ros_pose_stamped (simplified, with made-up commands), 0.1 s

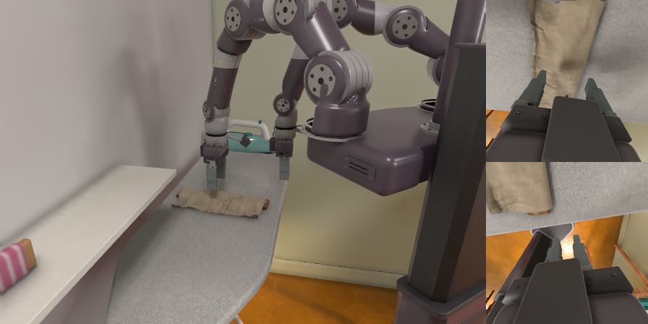R 354 88 970, -3 -2 -100, 77 -63 -1, 24. L 448 279 953, 1 2 -100, 72 -70 -1, 76. Base. Camera -446 689 1410, 81 -46 -37, -49 -87 0
right_pose: {position: {x: 0.3541, y: 0.0879, z: 0.9702}, orientation: {x: 0.903, y: 0.429, z: -0.017, w: 0.005}}
right_gripper: {position: 0.0244}
left_pose: {position: {x: 0.4475, y: 0.2790, z: 0.9535}, orientation: {x: -0.921, y: -0.390, z: -0.008, w: 0.006}}
left_gripper: {position: 0.0761}
base: {forward: 0.0000, left: 0.0000, turn_left: 0.000}

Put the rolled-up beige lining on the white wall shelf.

right_pose: {position: {x: 0.3608, y: 0.0719, z: 0.9717}, orientation: {x: 0.902, y: 0.431, z: -0.021, w: 0.013}}
left_pose: {position: {x: 0.4477, y: 0.2647, z: 0.9534}, orientation: {x: -0.921, y: -0.390, z: -0.002, w: 0.003}}
base: {forward: 0.0000, left: -0.0001, turn_left: 0.000}
